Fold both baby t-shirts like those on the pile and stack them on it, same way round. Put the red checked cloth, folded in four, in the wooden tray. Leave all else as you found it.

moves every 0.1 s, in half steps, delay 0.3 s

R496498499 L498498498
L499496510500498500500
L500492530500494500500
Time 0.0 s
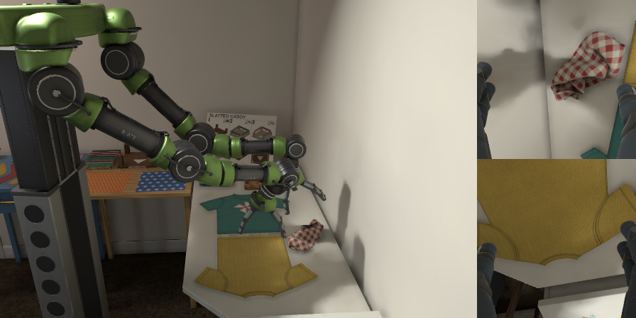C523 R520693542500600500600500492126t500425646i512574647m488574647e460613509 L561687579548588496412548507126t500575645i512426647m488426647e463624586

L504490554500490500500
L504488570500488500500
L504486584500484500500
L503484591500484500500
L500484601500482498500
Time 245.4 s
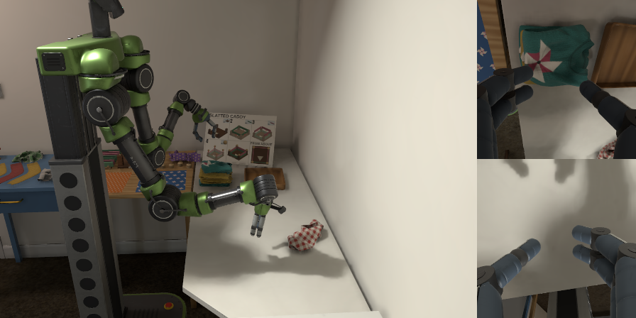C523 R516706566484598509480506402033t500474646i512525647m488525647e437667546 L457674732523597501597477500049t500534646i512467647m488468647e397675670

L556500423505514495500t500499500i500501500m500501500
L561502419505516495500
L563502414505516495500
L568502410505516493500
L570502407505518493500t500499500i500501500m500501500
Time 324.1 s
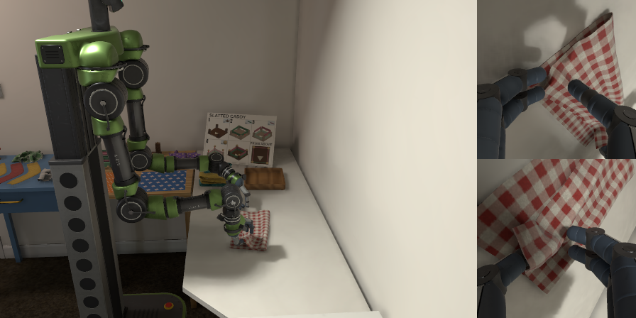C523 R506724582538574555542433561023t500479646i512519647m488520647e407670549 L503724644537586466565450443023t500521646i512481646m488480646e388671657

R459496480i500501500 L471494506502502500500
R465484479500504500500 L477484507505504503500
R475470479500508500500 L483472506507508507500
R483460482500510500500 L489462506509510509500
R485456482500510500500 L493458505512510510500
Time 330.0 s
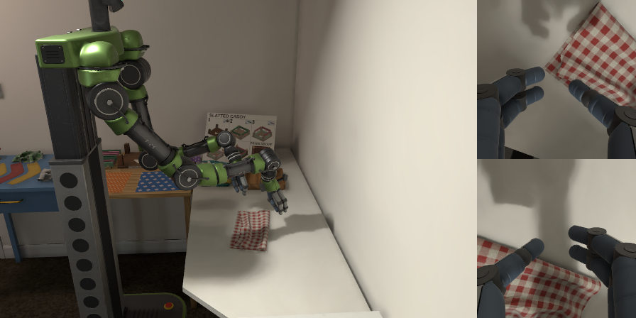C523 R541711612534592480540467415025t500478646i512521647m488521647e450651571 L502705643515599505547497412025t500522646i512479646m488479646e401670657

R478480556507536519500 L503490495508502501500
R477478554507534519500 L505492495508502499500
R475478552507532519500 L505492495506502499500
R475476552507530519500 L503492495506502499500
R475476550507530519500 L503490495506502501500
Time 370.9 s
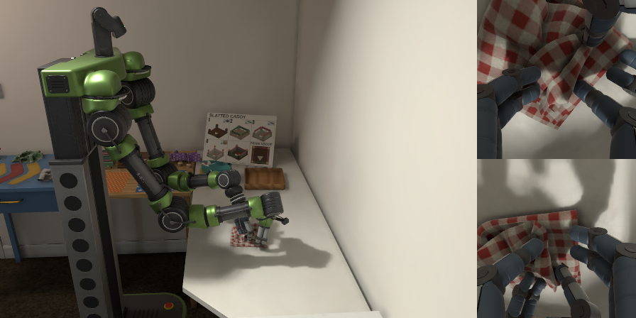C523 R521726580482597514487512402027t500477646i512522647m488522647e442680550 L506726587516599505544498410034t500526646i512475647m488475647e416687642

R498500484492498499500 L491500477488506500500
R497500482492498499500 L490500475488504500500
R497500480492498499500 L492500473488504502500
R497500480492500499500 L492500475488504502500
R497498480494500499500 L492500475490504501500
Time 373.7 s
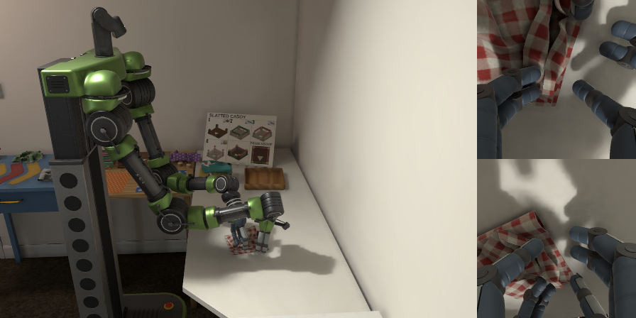C523 R520725566483598502489500401027t500477646i512522647m488522647e442680547 L502724569514598487537483409034t500526646i512475647m488475647e417686640

R501456482504504497500 L496460499504500499500
R501448478503504495500 L496454499504500499500
R503448475504504497500 L494454499
R501460482 L496464501
L496480501502500502500
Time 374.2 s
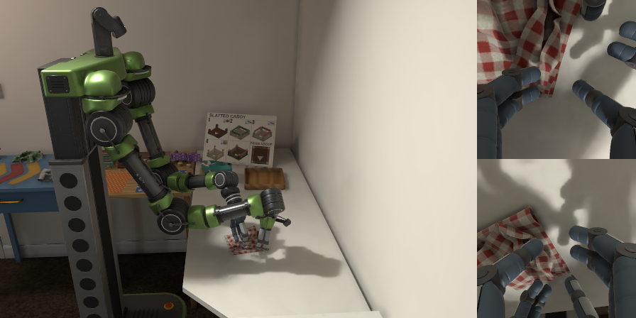C523 R521719563484599504487502401027t500477646i512522647m488522647e443680546 L502719568515598488537483409034t500526646i512475647m488475647e417686639

hold
hold
hold
R493492495502506498500t500498500i500502500m500502500 L499496510
R488486488504512497500t500496500i500504500m500504500 L499494522498504500500
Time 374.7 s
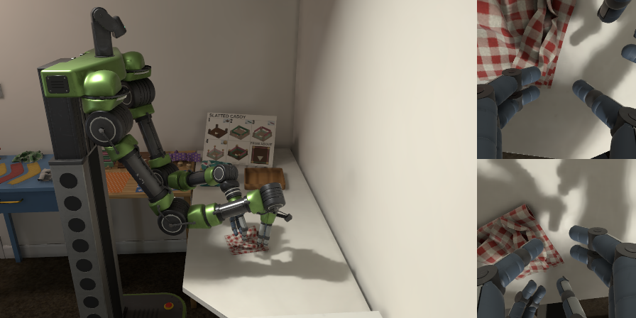C523 R522712560485599506486504401027t500477646i512522647m488522647e444679544 L501713568514598490537485408034t500526646i512475647m488475647e419685637

R485482478505518495500 L501492534498506500500
R482478472507520495500t500497500i500503500m500503500 L502492540498508502500t500501500i500499500
R481474466509524495500t500497500i500504500m500504500 L503494546498510502500
R479472463510526497500t500497500 L503494552498512502500
R476470461512528496500t500495500i500505500m500505500 L502496556496514503500
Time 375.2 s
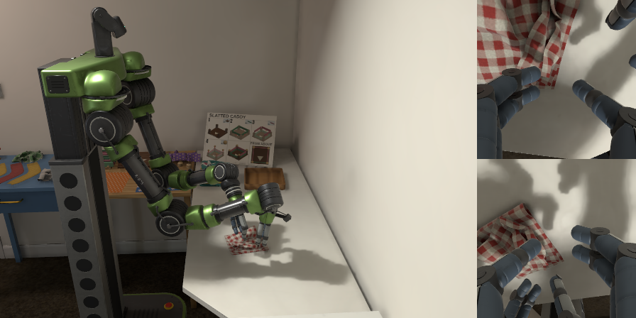C523 R521711558487599508481506402033t500474646i512524647m488524647e442680543 L501712570514598489536485408034t500526646i512475647m488475647e419686639

R474470459511530494500t500497500i500503500m500503500 L503496560497514505500m500499500
R474468457511532494500t500494500i500505500m500505500 L503496560497514505500
R473466455511532494500t500497500i500503500m500503500 L503496562499514504500
R471466456511532494500t500494500i500506500m500506500 L503502564499514504500
R471466456513532494500t500497500i500503500m500503500 L503508566499514504500
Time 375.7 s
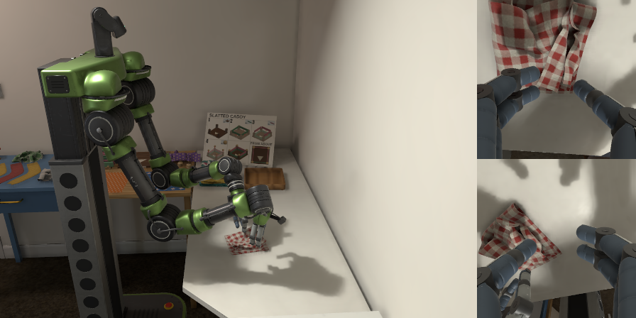C523 R517705550492598517464513408043t500469646i512530647m488530647e435683540 L502711580511598487528484405035t500527646i512474647m488475647e418686643

R471468456513532494500t500494500i500507500m500507500 L503518566497512505500
R474468457511532494500t500497500i500503500m500503500 L503526562497510507500
R474470459511530494500t500494500i500507500m500507500 L503532546499508506500
R476470461512530496500t500497500i500504500m500503500 L500536530499508504500
R477472463510528497500t500494500i500506500m500506500 L500538514
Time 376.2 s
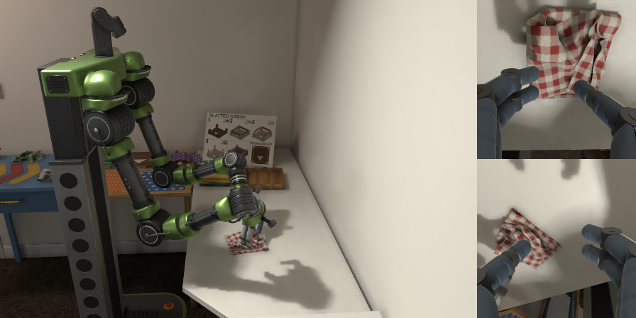C523 R512699541501596527445523420055t500463646i512535647m488535647e427686537 L503712593507599484520483403036t500527646i512474647m488474647e418687647

R479474467510526497500t500496500 L501540506
R480478471508522497500t500495500i500504500m500505500 L500536500
R482480476508518497500i500503500 L500532498
R488486484504512497500 L499522496
L500512498
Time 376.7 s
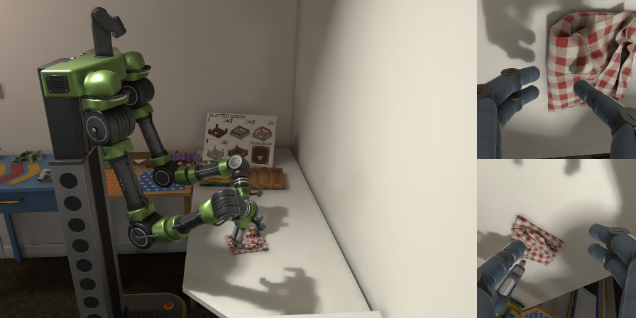C523 R508693533511594533430531435069t500456646i512543647m488542647e421688536 L503720599503598483516482403036t500527646i512474647m488474647e418687649

hold
hold
hold
R498498502 L498504500
L498508498
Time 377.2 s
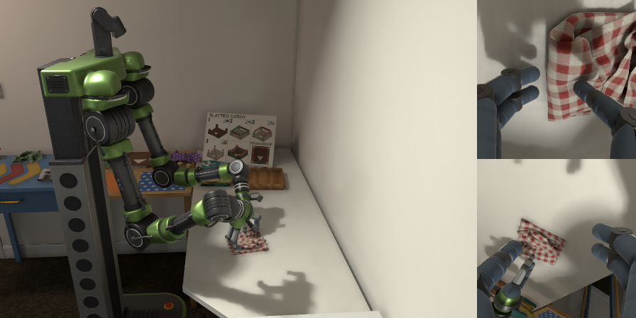C523 R506691530515593535426534442074t500454646i512545647m488545647e419689536 L504724598503598483516482403036t500527646i512474647m488474647e418687649

L498512498
L498514498
L498514498
L498514498
hold
hold
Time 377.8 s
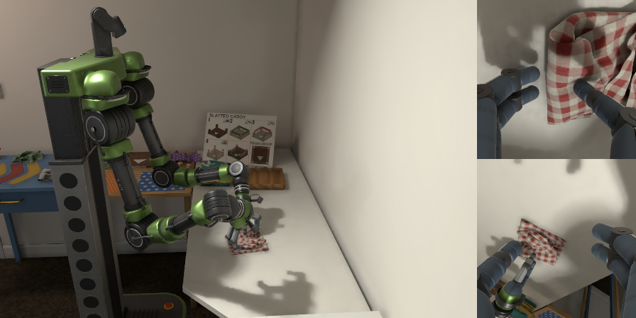C523 R506691530515593535426534442074t500454646i512545647m488545647e419689536 L504726598503598483515482403036t500527646i512474647m488474647e417687649

hold
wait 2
L498502500
L498504500
L498504500
L498504500
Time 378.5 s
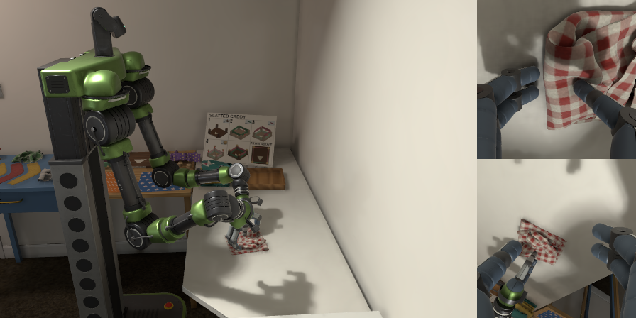C523 R506691530515593535426534442074t500454646i512545647m488545647e419689536 L504728598503598483516482403036t500527646i512474647m488474647e417688649

L498504500
L498506500
hold
L498504500
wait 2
Lt500498499i500501500m500501500
